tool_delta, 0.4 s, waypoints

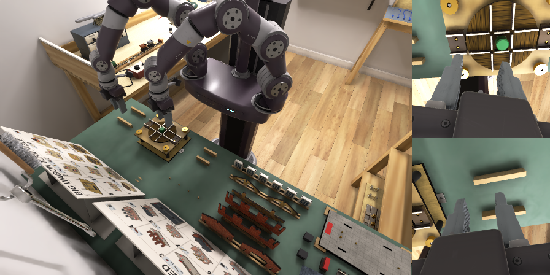R -378 616 677, 0 100 -1, -82 1 57, 35. L -160 585 575, 0 100 0, -65 0 76, 45. Base. Camera 1508, 1 77 64, 100 -1 0

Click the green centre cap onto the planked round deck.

R500500500500500500500 L479415490500499500513 B500500500
